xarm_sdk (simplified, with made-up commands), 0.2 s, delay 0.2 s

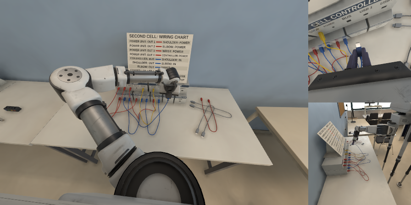R 733 -45 148, 36 -4 -93, -10 -100 1, 14. Base. Head 5 49. Camera 248 7 633, 66 6 -75, 9 -100 0
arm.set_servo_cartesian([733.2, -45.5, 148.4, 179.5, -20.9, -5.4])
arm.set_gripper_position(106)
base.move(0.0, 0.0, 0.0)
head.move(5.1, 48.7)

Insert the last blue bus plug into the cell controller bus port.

arm.set_servo_cartesian([787.0, -44.3, 134.2, 179.6, -21.1, 0.6])
arm.set_gripper_position(0)
